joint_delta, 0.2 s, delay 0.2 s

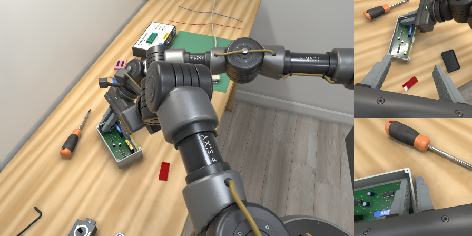R joints 90 2 -115 20 -30 35 -91, 843 -96 25, 48 52 -71, 73 -68 0, 13. L joints 110 13 -85 76 -70 3 -62, 665 10 219, 42 -41 -81, -65 -76 4, 70. Torso joints 568. Camera 458 441 747, 17 -64 -75, -97 -24 -1

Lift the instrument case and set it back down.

R538600591684437390468540 L500500500501500500501500
